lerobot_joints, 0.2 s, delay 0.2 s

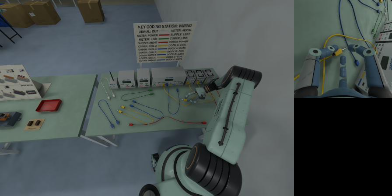R joints 44 67 70 -141 -78 88, 439 -249 43, 7 73 -68, 90 25 36, 30, tips 0 -23 146, 20 11 147, -20 12 146. Torso joints 307. Base. Head -11 56. Camera 39 196 767, 54 -11 -83, -19 -98 0
{"j1.pos": 44.0, "j2.pos": 67.3, "j3.pos": 70.0, "j4.pos": -140.5, "j5.pos": -77.5, "j6.pos": 88.4, "grip.pos": 21, "thumb_x.pos": 0.0, "thumb_y.pos": -22.6, "thumb_z.pos": 146.1, "index_x.pos": 20.0, "index_y.pos": 11.2, "index_z.pos": 147.0, "middle_x.pos": -19.9, "middle_y.pos": 11.5, "middle_z.pos": 146.2, "t1.pos": 307.3, "forward.pos": 0.0, "left.pos": 0.0, "turn_left.pos": 0.0, "pan.pos": -11.2, "tilt.pos": 56.3}

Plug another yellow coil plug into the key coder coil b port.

{"j1.pos": 45.8, "j2.pos": 64.3, "j3.pos": 79.0, "j4.pos": -132.0, "j5.pos": -69.5, "j6.pos": 89.4, "grip.pos": 21, "thumb_x.pos": 0.0, "thumb_y.pos": -22.5, "thumb_z.pos": 146.1, "index_x.pos": 20.3, "index_y.pos": 10.8, "index_z.pos": 146.8, "middle_x.pos": -19.7, "middle_y.pos": 11.4, "middle_z.pos": 146.1, "t1.pos": 307.3, "forward.pos": 0.0, "left.pos": 0.0, "turn_left.pos": 0.0, "pan.pos": -11.2, "tilt.pos": 56.3}
